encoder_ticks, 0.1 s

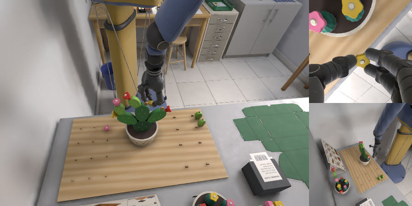R joints 112 36 142 130 24 -19 -26, 268 -590 123, -2 1 -100, -88 48 2, 12, tips 0 -18 176, 15 17 177, -15 17 178. Torso joints 894. Base. Camera 411 -1126 740, -15 65 -75, 96 28 4
3321,2461,3664,3533,2323,1831,1753,12,0,-18,176,15,17,177,-15,17,178,894,0,0,2048

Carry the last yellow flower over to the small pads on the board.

3324,2406,3706,3510,2291,1862,1823,0,0,0,168,15,2,171,-15,2,172,894,0,0,2048
